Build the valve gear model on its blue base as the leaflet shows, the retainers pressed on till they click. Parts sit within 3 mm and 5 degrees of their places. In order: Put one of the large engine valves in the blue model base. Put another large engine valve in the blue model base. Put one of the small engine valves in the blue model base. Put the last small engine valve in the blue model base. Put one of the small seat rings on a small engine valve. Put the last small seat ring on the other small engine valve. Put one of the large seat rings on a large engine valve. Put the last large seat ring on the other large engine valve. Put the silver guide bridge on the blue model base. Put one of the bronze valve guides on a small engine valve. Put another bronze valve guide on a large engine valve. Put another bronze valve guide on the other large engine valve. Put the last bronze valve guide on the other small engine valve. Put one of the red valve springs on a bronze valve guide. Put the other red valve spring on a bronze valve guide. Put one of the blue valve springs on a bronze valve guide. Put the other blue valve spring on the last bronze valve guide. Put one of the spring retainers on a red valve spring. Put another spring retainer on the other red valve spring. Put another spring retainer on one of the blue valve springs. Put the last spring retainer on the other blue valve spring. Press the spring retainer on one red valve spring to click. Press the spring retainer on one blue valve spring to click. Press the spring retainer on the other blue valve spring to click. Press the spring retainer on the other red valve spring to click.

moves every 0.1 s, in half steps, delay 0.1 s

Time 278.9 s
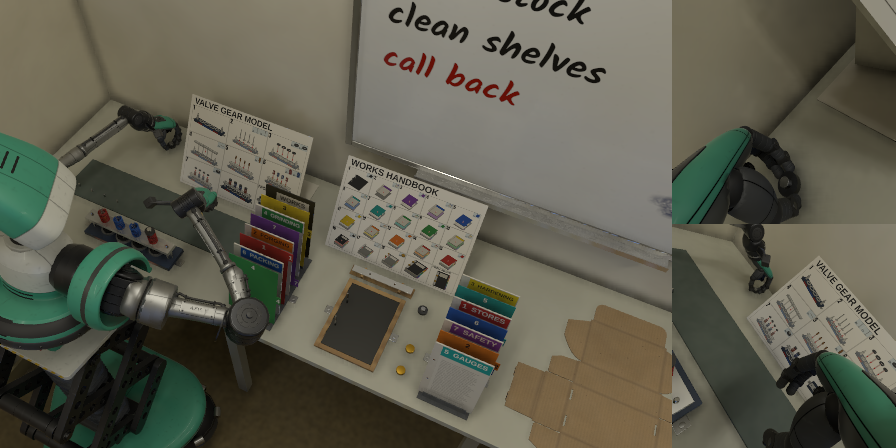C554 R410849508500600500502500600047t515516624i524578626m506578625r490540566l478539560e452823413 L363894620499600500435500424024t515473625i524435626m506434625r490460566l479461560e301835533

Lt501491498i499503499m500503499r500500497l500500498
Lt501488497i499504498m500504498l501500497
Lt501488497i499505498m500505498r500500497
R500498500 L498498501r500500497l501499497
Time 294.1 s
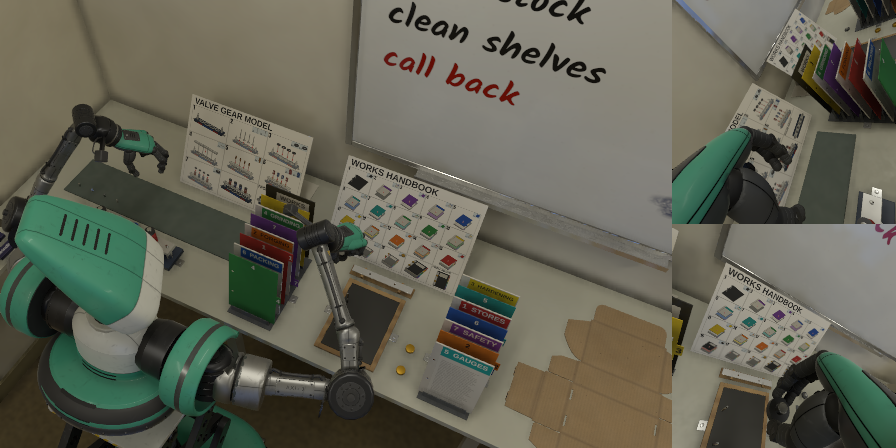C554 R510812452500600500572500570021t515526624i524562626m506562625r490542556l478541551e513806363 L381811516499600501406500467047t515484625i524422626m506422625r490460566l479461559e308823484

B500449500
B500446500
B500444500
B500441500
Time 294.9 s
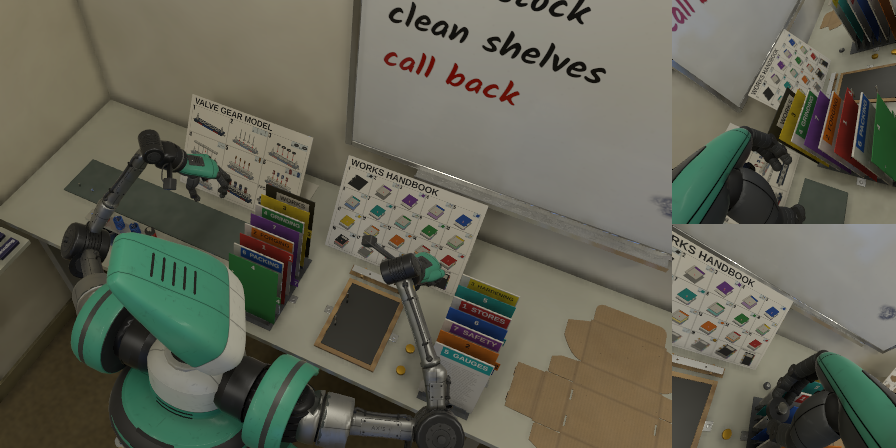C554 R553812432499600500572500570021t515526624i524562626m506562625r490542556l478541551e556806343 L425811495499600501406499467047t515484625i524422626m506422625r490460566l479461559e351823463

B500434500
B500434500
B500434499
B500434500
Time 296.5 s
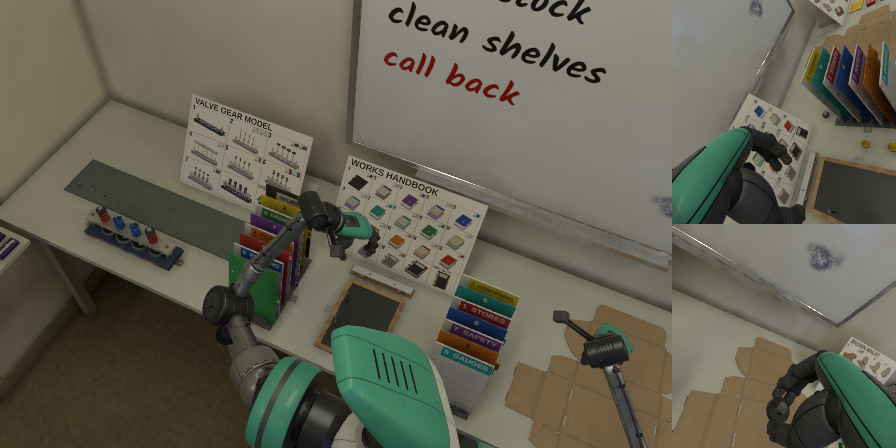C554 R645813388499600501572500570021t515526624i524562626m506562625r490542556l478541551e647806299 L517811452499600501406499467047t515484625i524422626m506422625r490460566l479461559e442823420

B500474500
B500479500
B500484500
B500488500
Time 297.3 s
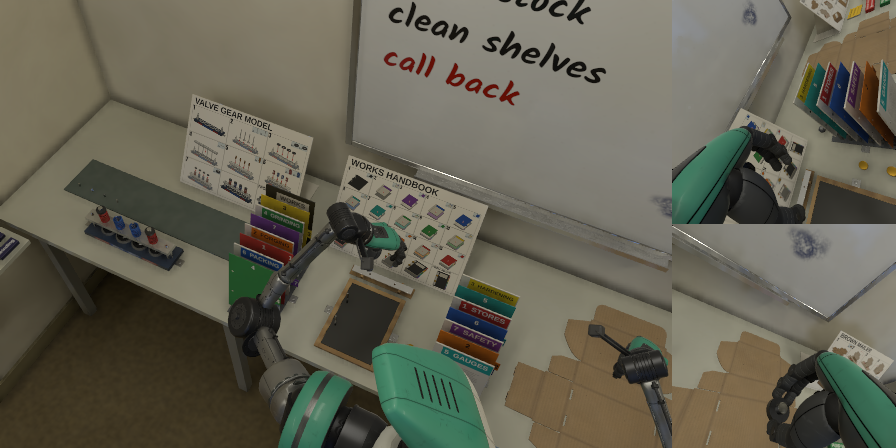C554 R659813382499600501572500570021t515526624i524562626m506562625r490542556l478541551e661806293 L530811446499600501406499467047t515484625i524422626m506422625r490460566l479461559e456822414

hold
hold
L511504503500504500500
L523512513500510500500
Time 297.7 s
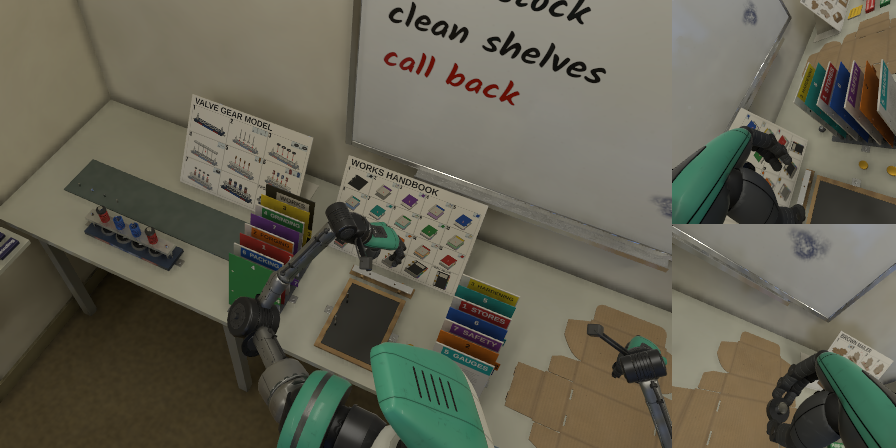C554 R658812382499600501572500570021t515526624i524562626m506562625r490542556l478541551e661806293 L530811446499600501406499467047t515484625i524422626m506422625r490460566l479461559e456823414

L540524524501518497500
L557532530501524497500
L573540538501530497500
L582544542501534497500
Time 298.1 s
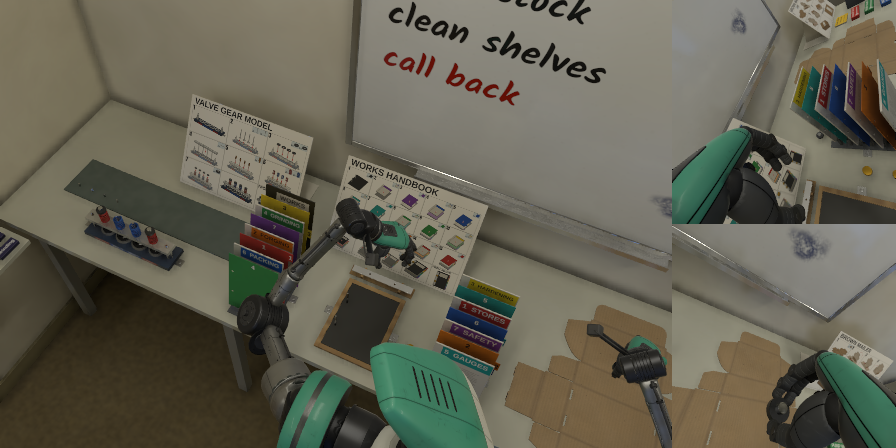C554 R658812382500600501572500570021t515526624i524562626m506562625r490542556l478541551e661806293 L538816450500600501402500479047t515484625i524422626m506422625r490460566l479461559e463824416

L585548543501536497500
L583546544501536497500
L583546544503536496500
L583546544502536495500
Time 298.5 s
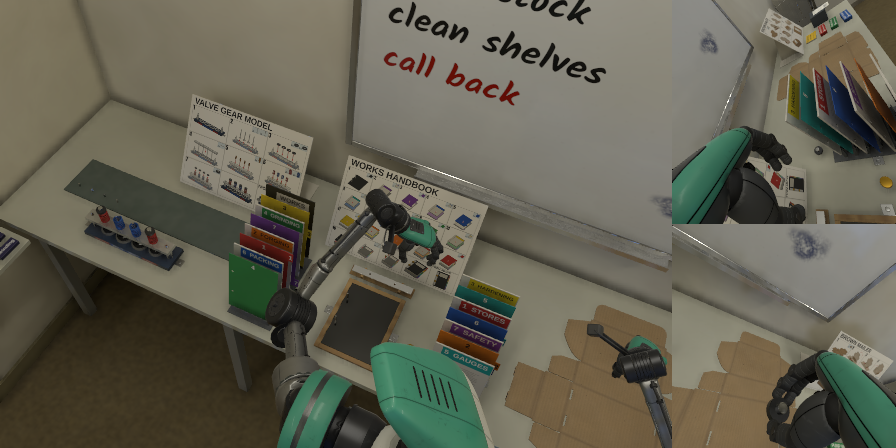C554 R658812382500600500572500570021t515526624i524562626m506562625r490542556l478541551e661806293 L556826459502600500400502505047t515484625i524422626m506422625r490460566l479461559e480825420

L582550537500532496500
L579554528501528497500
L575562512501524497500
L570568494500518496500
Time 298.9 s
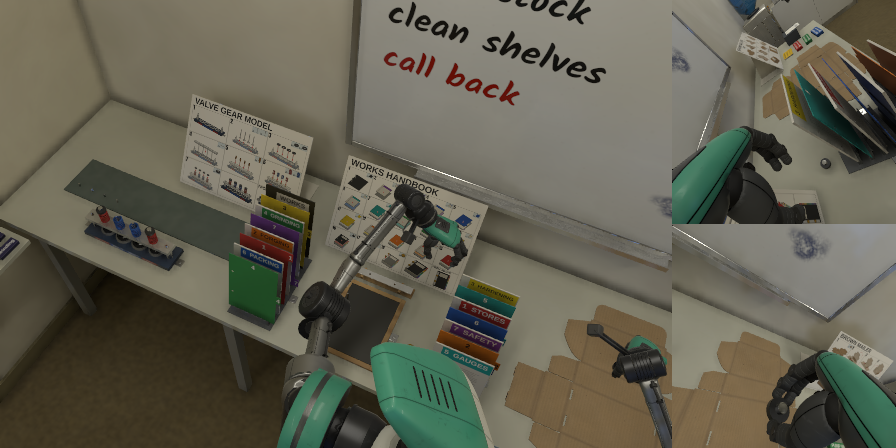C554 R658812382500600500572500570021t515526624i524562626m506562625r490542556l478541551e661806293 L574837467504600498404504529047t515484625i524422626m506422625r490460566l479461559e499820421

L566576480502512495500
L563582473503508496500
L557584471501506497500
L551584472498504496500
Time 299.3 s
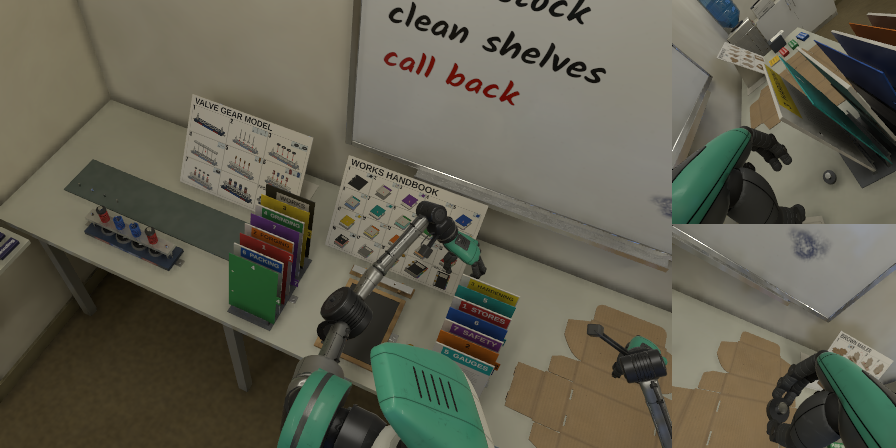C554 R658812382499600500572500570021t515526624i524562626m506562625r490542556l478541551e661806293 L589853464506600498408506540047t515484625i524422626m506422625r490460566l479461559e511823418

L538590474499504498500
L525594475
L514590479
L508580485501500497500
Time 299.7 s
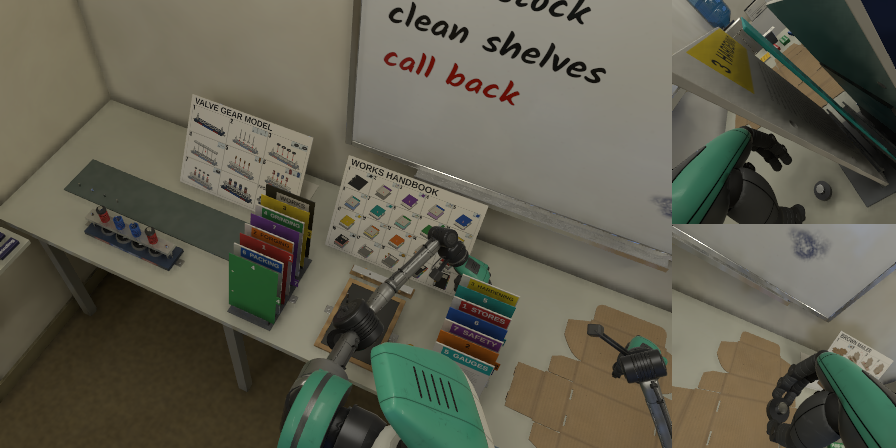C554 R658812382499600501572500570021t515526624i524562626m506562625r490542556l478541551e661806293 L597873458506600496410507542047t515484625i524422626m506422625r490460566l479461559e517829413

Rt502511498i500494498r500501499l500501499 L503560489
L501538493
L500516496
L499504498
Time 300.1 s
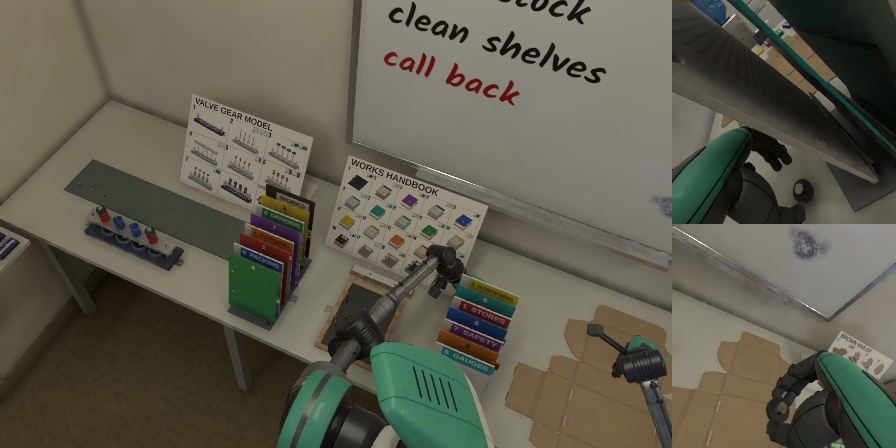C554 R658812382499600501572500570021t515526625i525562626m506562625r490543556l478542551e661806293 L598887455507600497410508542047t515484625i524422626m506422625r490460566l479461559e518834411

hold
hold
L498510501t500497500i500504500m500502501
L497520499t500494500i500506500m500505501
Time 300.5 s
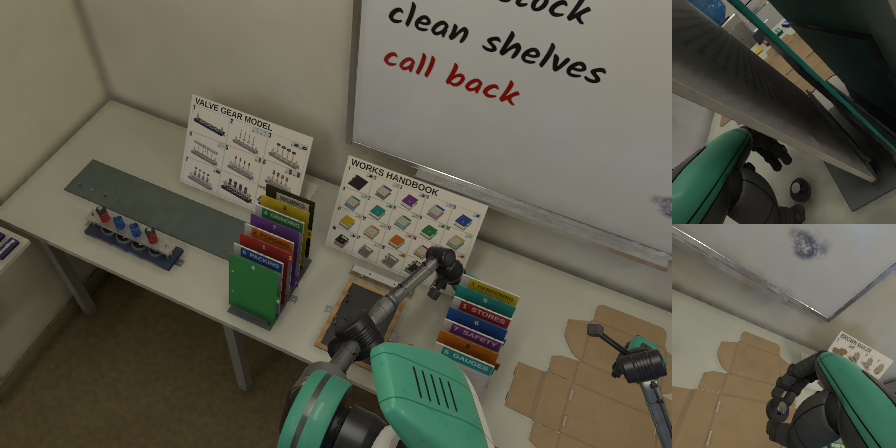C554 R658812382499600501572500570021t515526625i525562626m506562625r490543556l478542551e661806293 L598887455507600497410508542047t515484625i524422626m506422625r490460566l479461559e517835410

L499526498i500506500m500505500
L500526500t500495500i500506500m500506500
L500518500t500495500i500506500m500506500
L500508500t500495500i500506500m500505500
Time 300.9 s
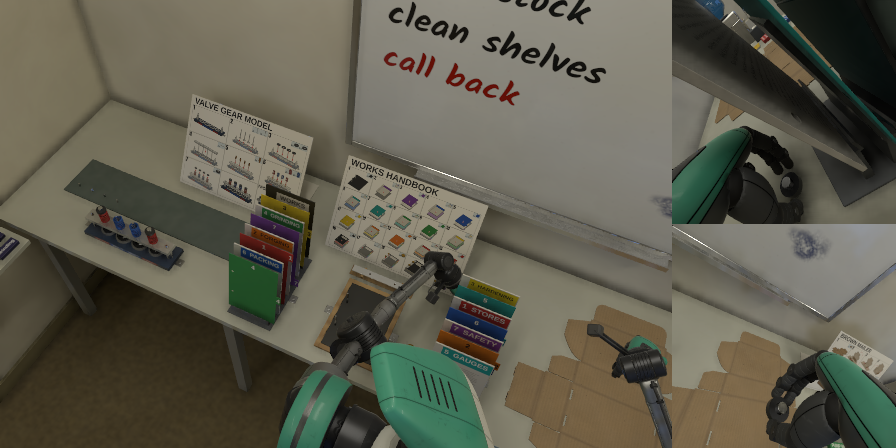C554 R658812382499600500572500570021t515526625i525562626m506562625r490543556l478542551e661806293 L598893455507600497410508542034t515478625i524430626m506428626r490460566l479461559e519835410

Lt500495500i500506500m500506500
Lt500494500i500506500m500506500
Lt500493500i500507500m500506500
Lt500498499i500502499m500506499
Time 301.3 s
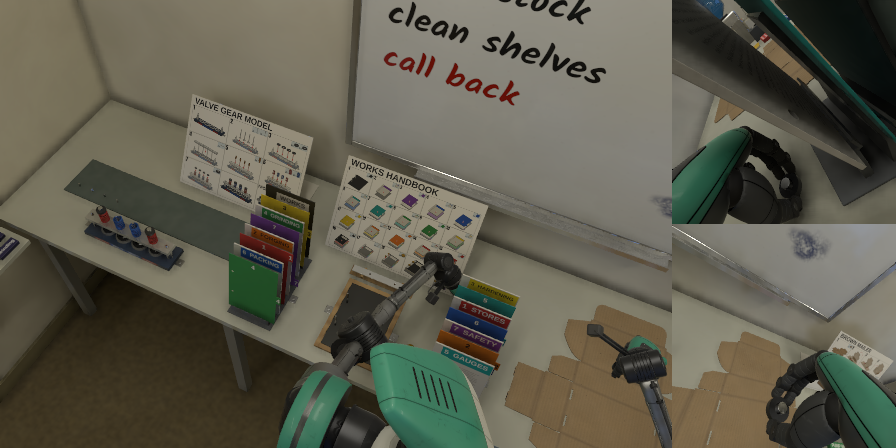C554 R658812382499600501572500570021t515526625i525562626m506562625r490543556l478542551e661806293 L598893455507600497410508542024t515475625i524436626m506435626r490460566l479461559e520835409

Lt500494499i499503499m500502499
Lt500490497i499505498m500503498r500500498l500500499
Lt501486497i499506499m500504498r500500497l500500497
Li499506498l501500497
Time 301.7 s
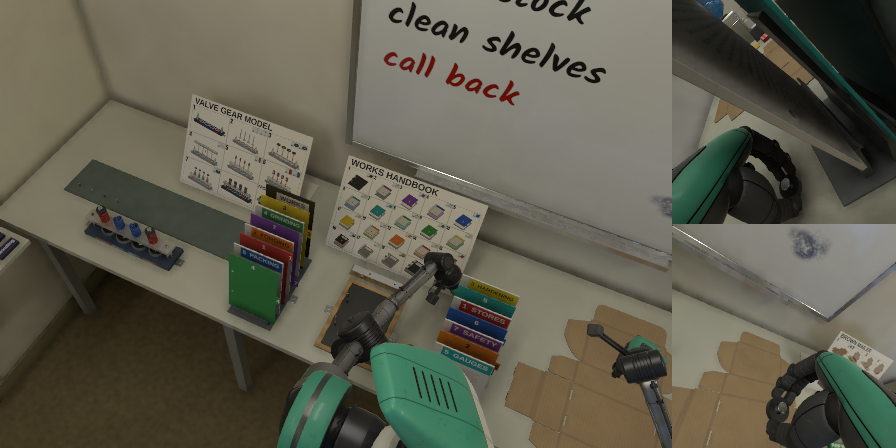C554 R658812382499600501572500570021t515526625i525562626m506562625r490543556l478542551e661806293 L598893455507600497410508542022t515474625i524437626m506436625r490460565l479461559e520835409

L500500500m500505498r500500497
L500492500i498507498r500500497l501499498
L500476500l500500498
L497454504r500500497l500500498
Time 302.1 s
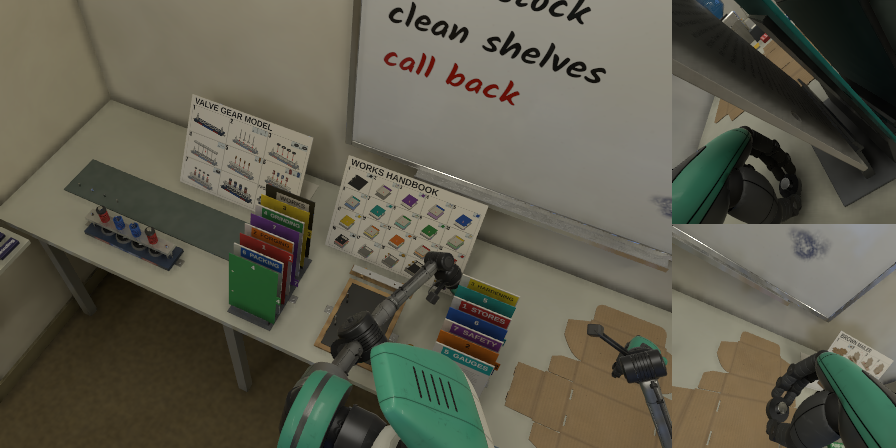C554 R658812382499600500572500570021t515526625i525562626m506562625r490543556l478542551e661806293 L598892455507600497410508542021t515473625i524437626m507436625r490460562l479460555e519835409

L497434506l500500498e484484516
L495414512r500499497l500499498e484472520
L492402515
L481400519500498500500
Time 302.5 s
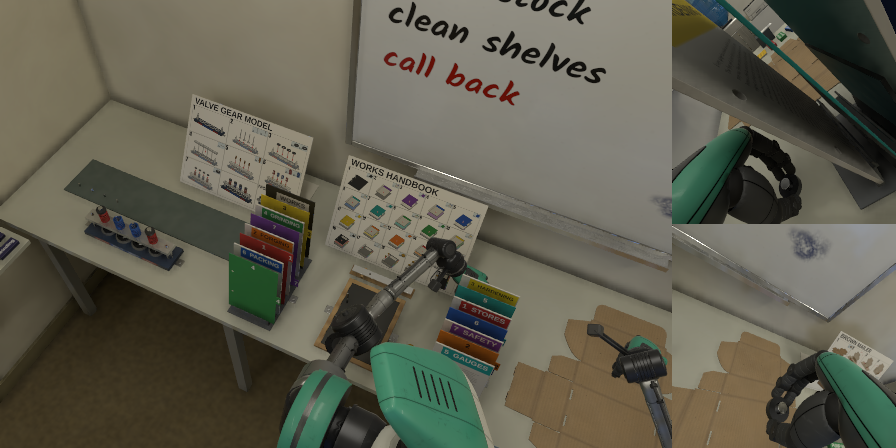C554 R658812382499600501572500570021t515526625i525562626m506562625r490543556l478542551e661806293 L597877457508600497410508542021t515473625i524437626m507436625r490460559l479460553e516832412

L471404522501498502500r500499498l500499498
L460410526501496502500
L449412528501494502500
L440416528499492503500r500499499
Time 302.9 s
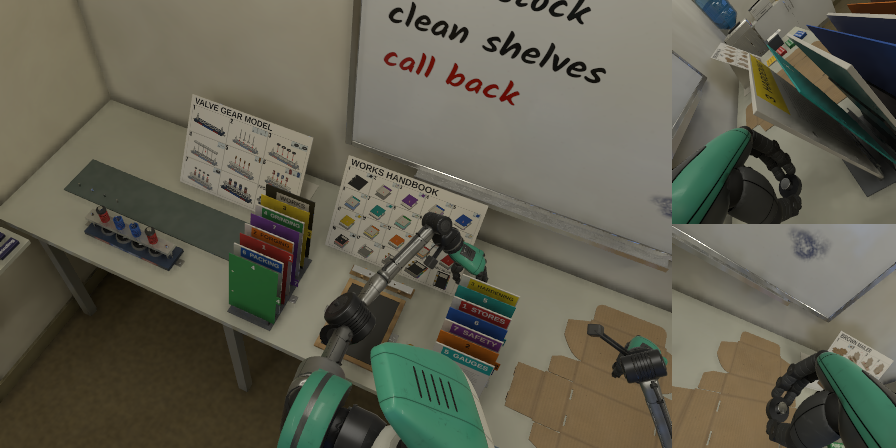C554 R658812382499600501572500570021t515526625i525562626m506562625r490543556l478542551e661806293 L590856463507600498409507540021t515473625i524437626m507436625r490459556l478459551e512825417

L438420525499492503500
L435424515500488504500
L430430502500482504500
L423438485501476502500
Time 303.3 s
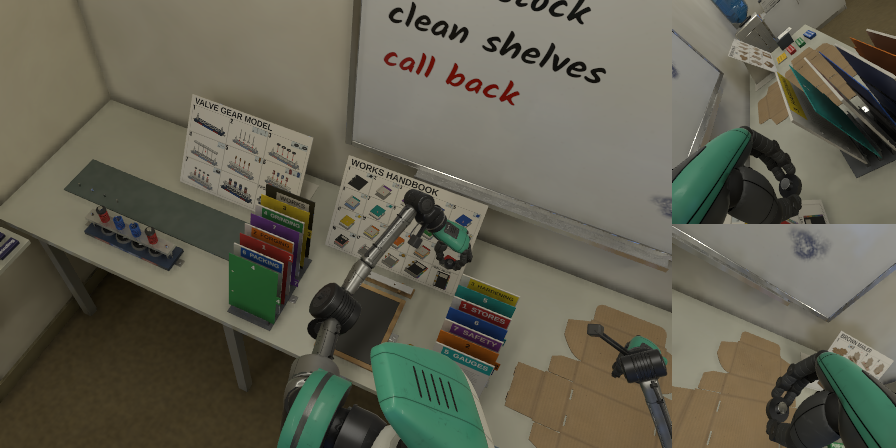C554 R658812382499600501572500570021t515526625i525562626m506562625r490543556l478542551e661806293 L577839467505600499405505532021t515473625i524437626m507436625r490458556l478459551e503821420

L420446471501472502500e410520501
L417450461499468503500
L417452456497466504500
L418454454497464504500
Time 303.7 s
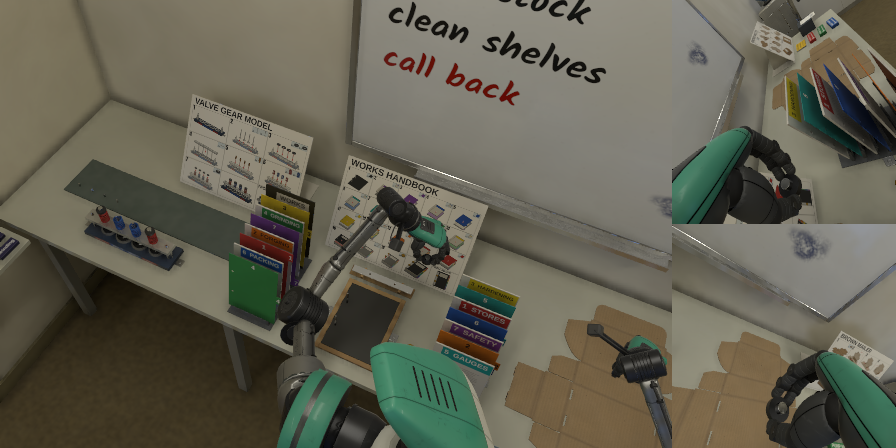C554 R658812382499600501572500570021t515526625i525562626m506562625r490543556l478542551e661806293 L559827461504600501401503510021t515473625i524437626m507436625r490458556l478459551e484825421

Rt503511497 L418454454497464504500
L417454452497466504500
L419454455497466504500
L429460461499470503500
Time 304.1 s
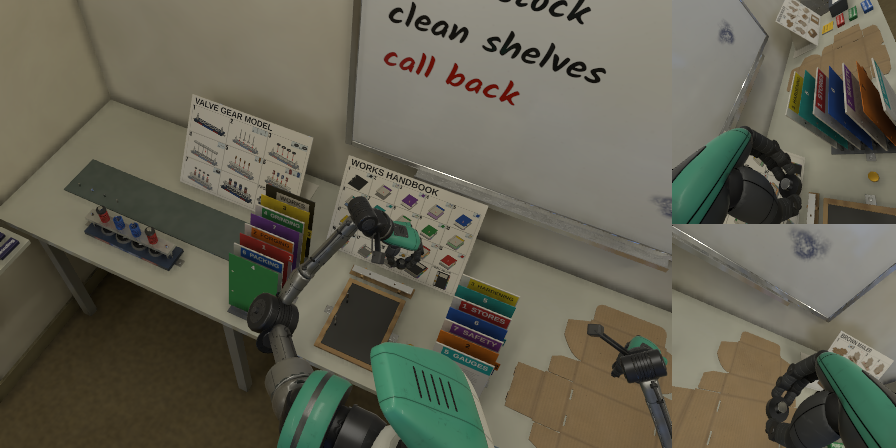C554 R658812382499600501572500570021t517526624i525562626m506562625r490543556l478542551e661806293 L541818451501600502401501484021t515473625i524437626m507436625r490458556l478459551e467826417

L442466468498476501500
L460476476496482502500
Rt500510498i498494498 L474486485496488502500
L488492495
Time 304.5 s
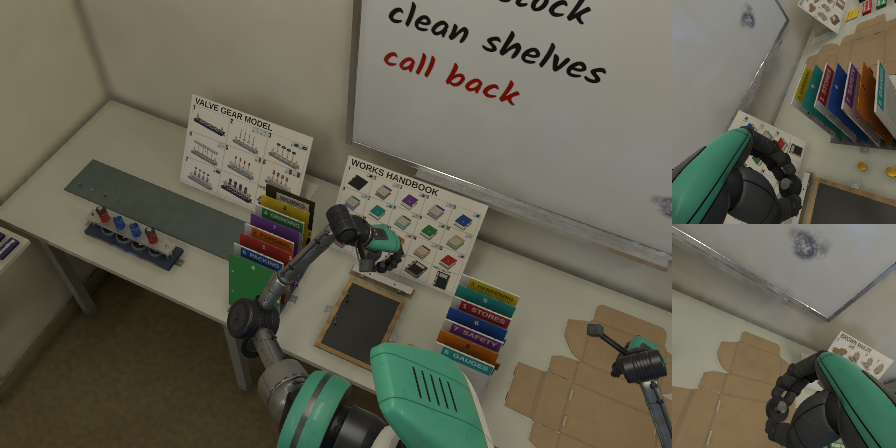C554 R658812382499600501572500570021t517526624i525562626m506562625r490543556l478542551e661806293 L530811444500600501406500467021t515473625i524437626m507436625r490458556l478459551e456823414

L497496499
hold
hold
B500501500
B500504500
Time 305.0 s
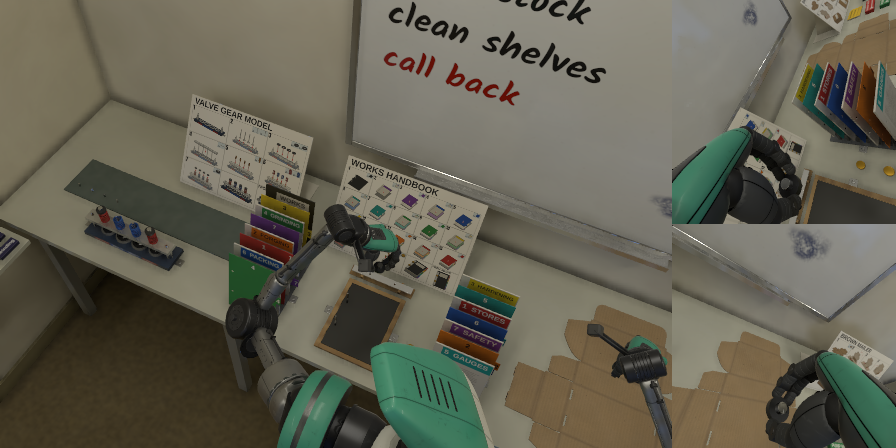C554 R658812382499600501572500570021t516526624i524562625m506562625r490543556l478542551e661806293 L529811444499600501406500466021t515473625i524437626m507436625r490458556l478459551e455823413

B500508500
B500512500
B500517500
B499522500
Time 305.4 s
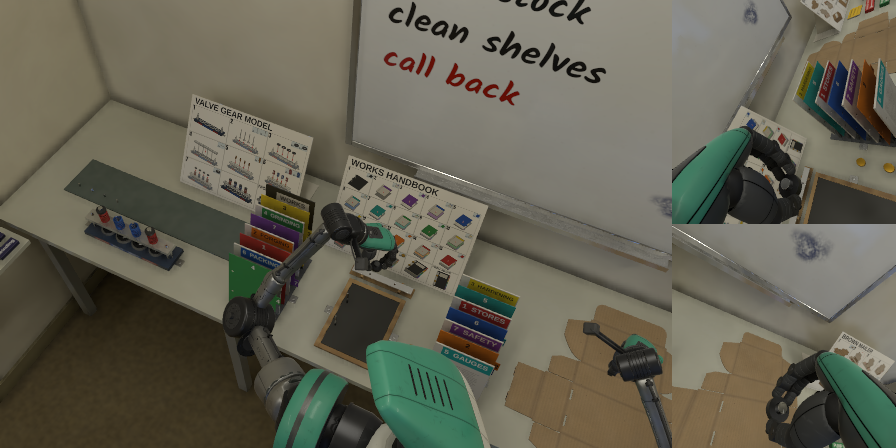C554 R656812383499600501572500570021t516526624i524562625m506562625r490543556l478542551e658806294 L527811445499600501406499466021t515473625i524437626m507436625r490458556l478459551e452823415

B499526500
B500529500
L497500499 B500533500
Rt500511498 B499537500
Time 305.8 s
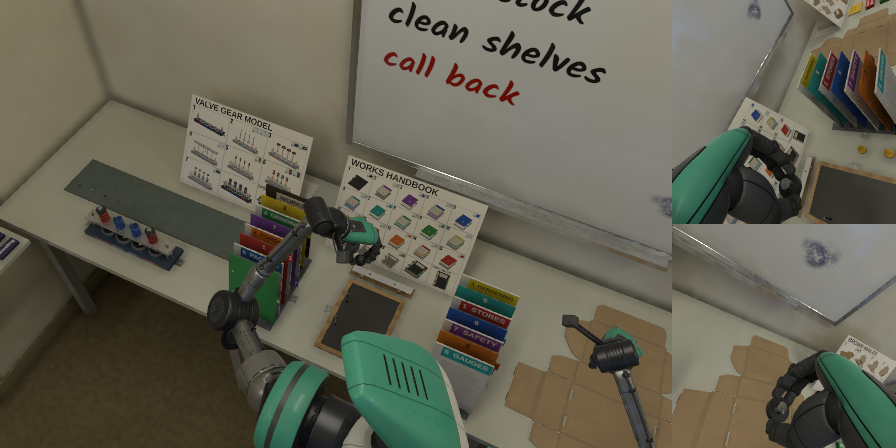C554 R645812388499600501572500570021t516526624i524562625m506562625r490543556l478542551e648806299 L516810450499600501406500466021t515473625i524437626m507436625r490458556l478459551e442823419

B499541500
B499545500
B499548500
B499551500
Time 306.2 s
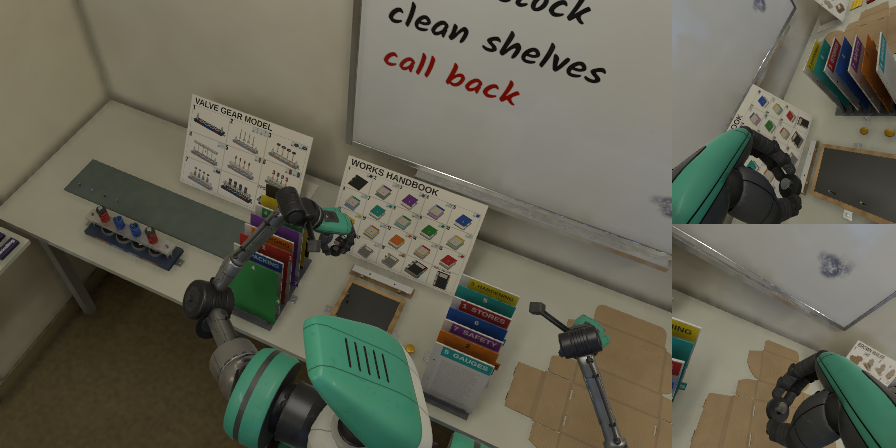C554 R630812395499600501572500570021t515526625i524562625m506562625r490543556l478542551e632806306 L501811457499600501406499466021t515473625i524437626m507436625r490458556l478459551e426823426

B499554500
B499556500
B499558501
B499561501
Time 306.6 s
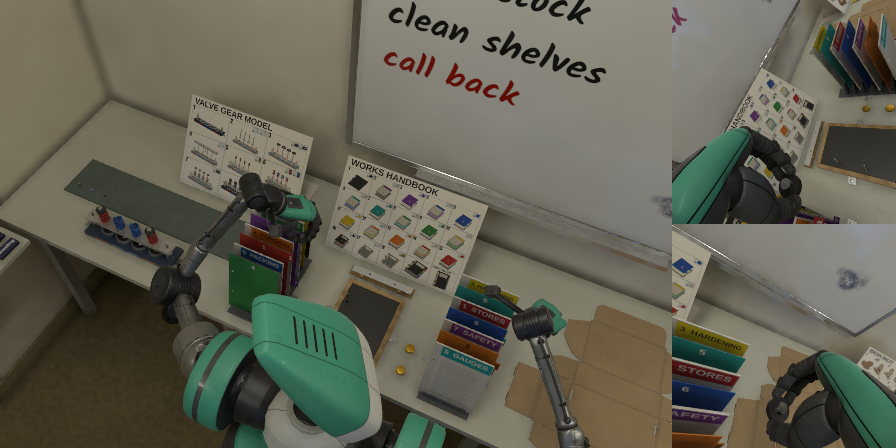C554 R609812404499600501572500570021t515526625i524562625m506562625r490543556l478542551e611806315 L479811467499600501406499466021t515473625i524437626m507436625r490458556l478459551e405823436

B499563500
B499564500
B499565500
B499567500
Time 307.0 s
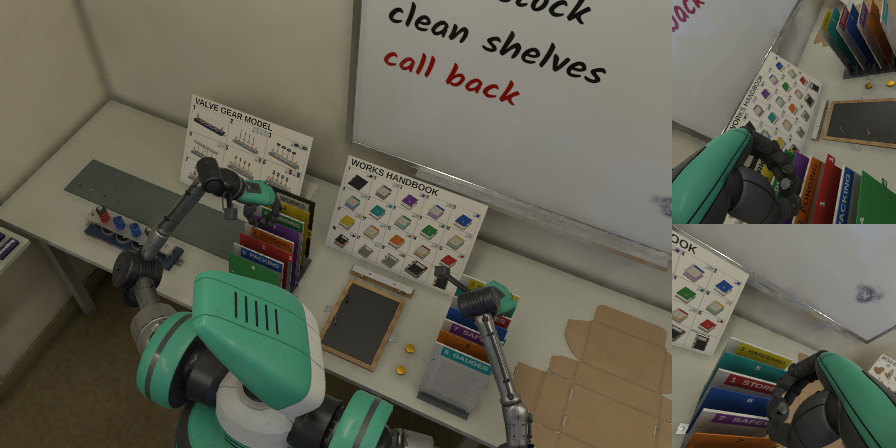C554 R584812416499600501571500570021t515526625i524562625m506562625r490543556l478542551e586806327 L455811478499600501406500466021t515473625i524437626m507436625r490458556l478459551e380823447

B499567500
B499567500
B499568500
B499568500
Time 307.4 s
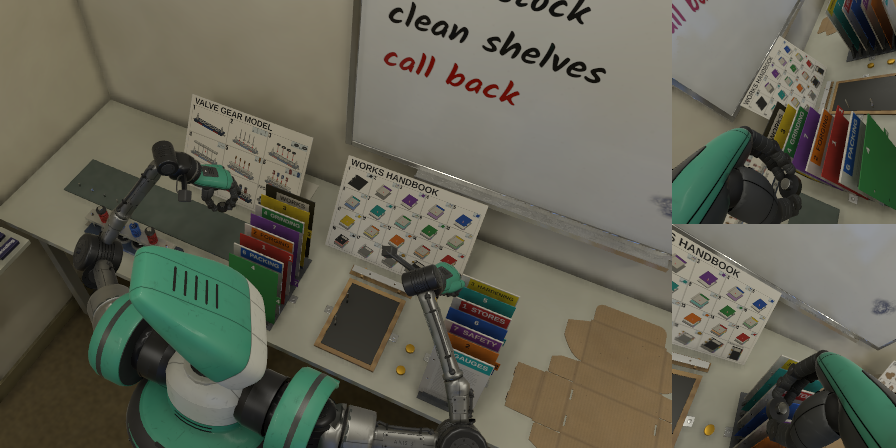C554 R557812428499600501571500570021t515526625i524562625m506562625r490543556l478542551e560806339 L428811490499600501406500466021t515473625i524437626m507436625r490458556l478459551e354823459

B499567501
B499566501
B499566500
B499564500
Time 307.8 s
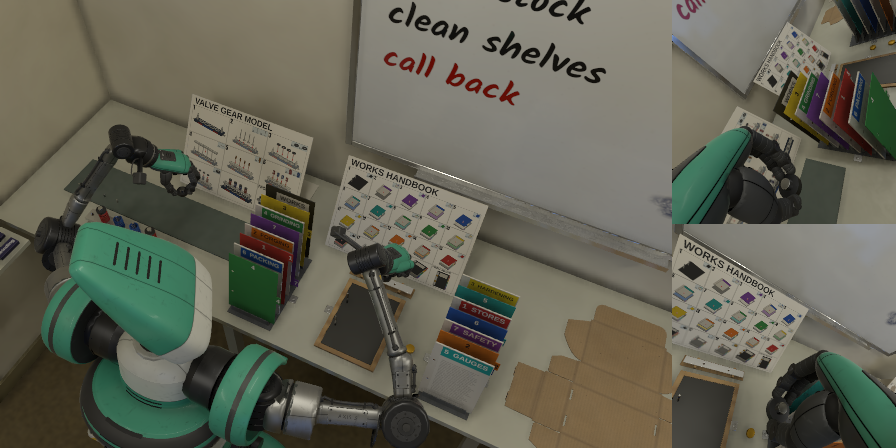C554 R531812440499600500571500570021t515526625i524562625m506562625r490543556l478542551e533806351 L401811502499600501406500466021t515473625i524437626m507436625r490458556l478459551e327823471

B499562500
B499561500
B499559500
B499556500
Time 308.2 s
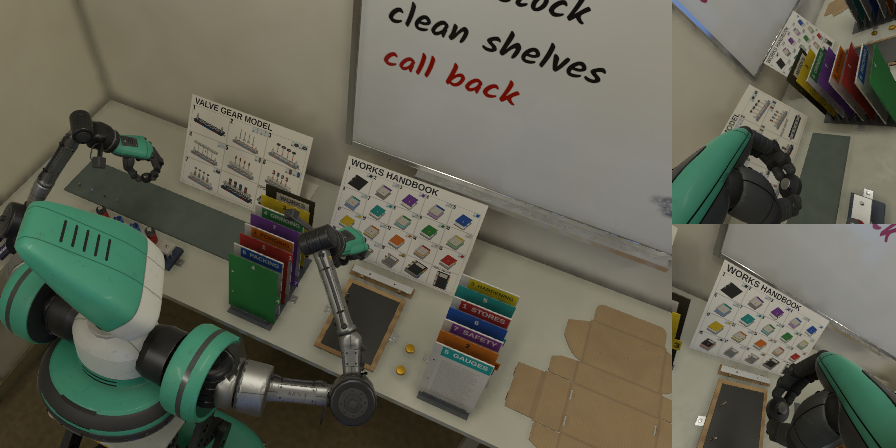C554 R506812451499600501571500570021t515526625i524562625m506562625r490543556l478542551e508806362 L376811513499600501406500466021t515473625i524437626m507436625r490458556l478459551e302823482

B499553500
B499551500
B499548500
B499544500
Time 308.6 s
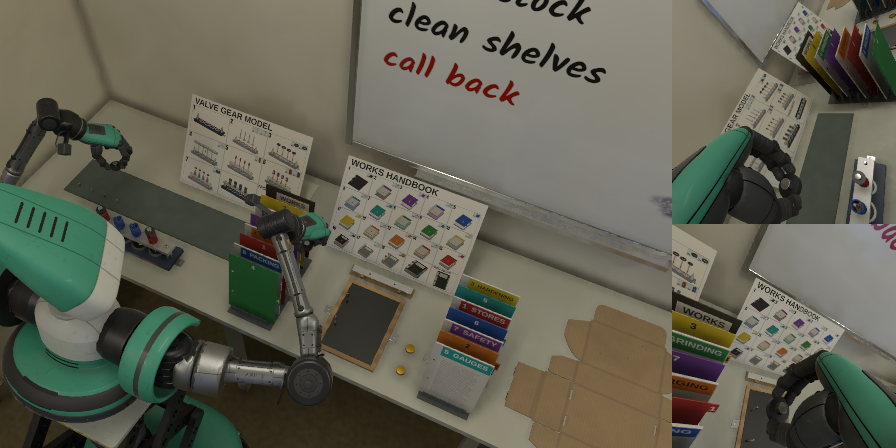C554 R484812461499600500571500570021t515526625i524562625m506562625r490543556l478542551e487806372 L355811523499600500406500466021t515473625i524437626m507436625r490458556l478459551e281823492

B499540500
Rt501511497i499495499 B499537500
B500534500
B500530500
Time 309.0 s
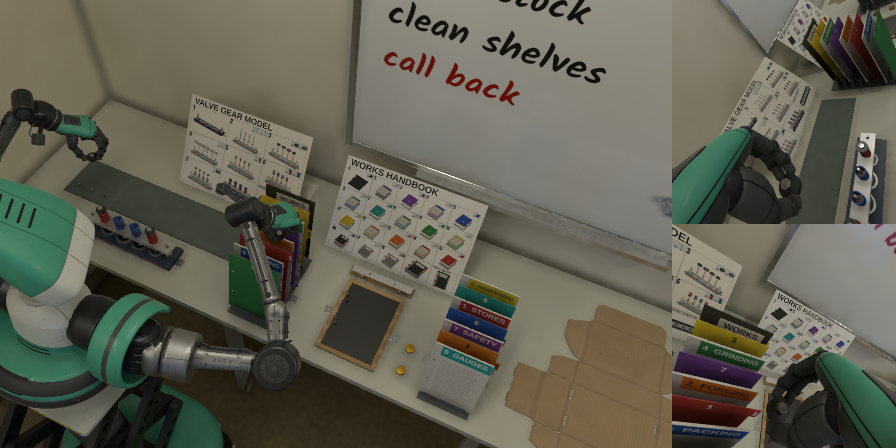C554 R468812468500600500571500570021t515526625i524562626m506562626r490543556l478542551e471806379 L339811530499600500406500466021t515473625i524437626m507436625r490458556l478459551e264823499

B499525500
B499521501
B500517501
B500512500
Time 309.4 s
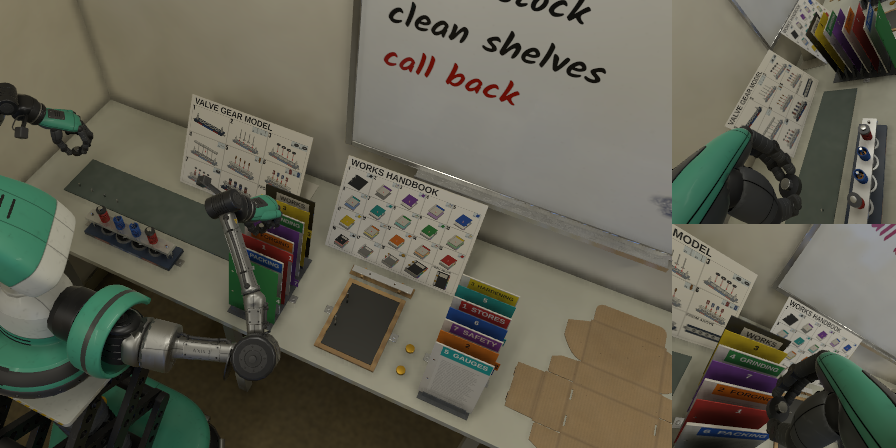C554 R457812473500600500571500570021t515526624i525563626m506563626r490543556l478542551e460806384 L328811535499600500406500466021t515473625i524437626m507436625r490458556l478459551e254823504

B500508500
hold
hold
hold
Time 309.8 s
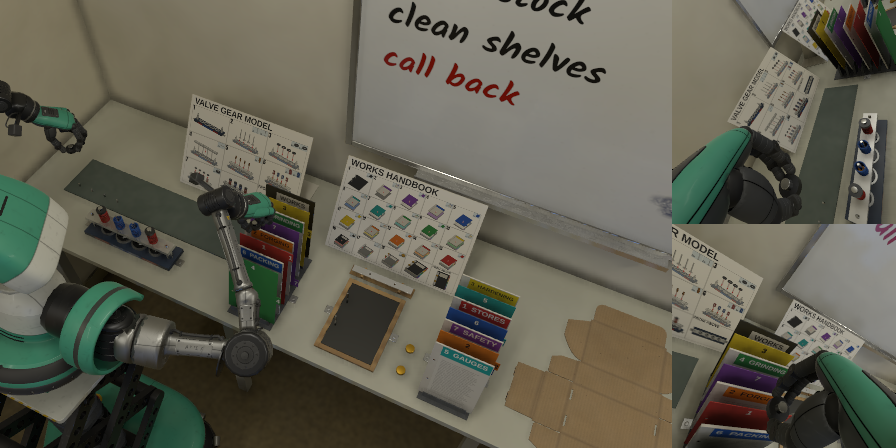C554 R454812475500600500571500570021t515526624i525563626m506563626r490543556l478542551e457806386 L324811537499600500406500466021t515473625i524437626m507436625r490458556l478459551e250823505

hold
hold
hold
hold
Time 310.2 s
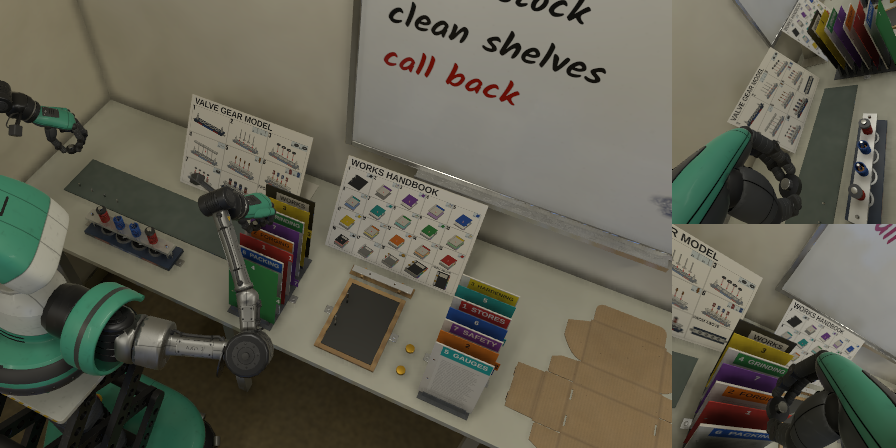C554 R454812475499600501571500570021t515526624i525563626m506563626r490543556l478542551e457806386 L325811536499600501406500466021t515473625i524437626m507436625r490458556l478459551e251823505

hold
R500500500 L500500500
R500502500 L500502500
Re497488490 Le493492492
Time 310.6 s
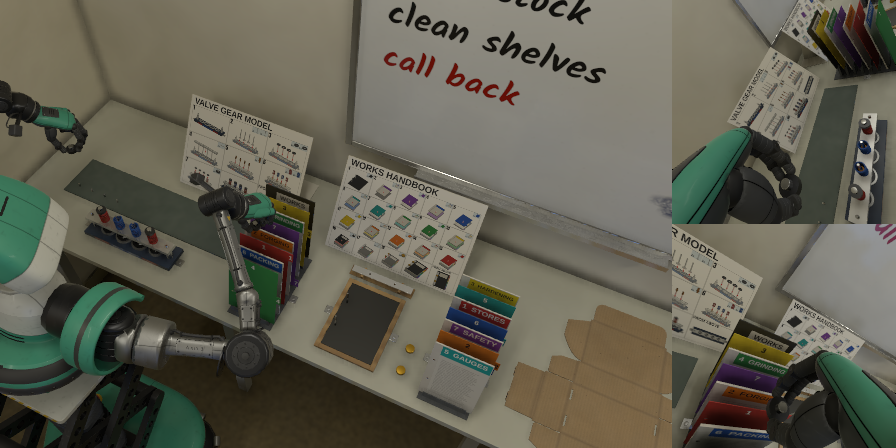C554 R454813475499600501571500570021t515526624i525563626m506563626r490543556l478542551e457806386 L325811536499600501406500466021t515473625i524437626m507436625r490458556l478459551e251823505

Re496476484 Le490486485
R499498498e494470481 Le487480480
Re494468481 L499502498e486480478
Rm499494498e493464479 Le485476476
